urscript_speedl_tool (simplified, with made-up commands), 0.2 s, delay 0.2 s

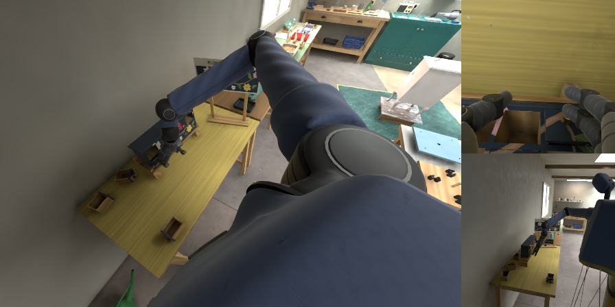R -341 719 518, -31 94 16, -48 -1 -88, 77, tips 0 -51 176, 15 49 178, -15 49 178. Base. Camera 865, 0 80 60, 100 0 0

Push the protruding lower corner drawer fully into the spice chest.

speedl(in_tool([-0.018, 0.001, 0.004, 0.00, 0.00, 0.00]), a=5)
rq_move(125)
set_thumb([0.000, 0.000, 0.000])
set_index([0.000, 0.000, 0.000])
set_middle([0.000, 0.000, 0.000])
set_base([0.000, 0.000, 0.00])
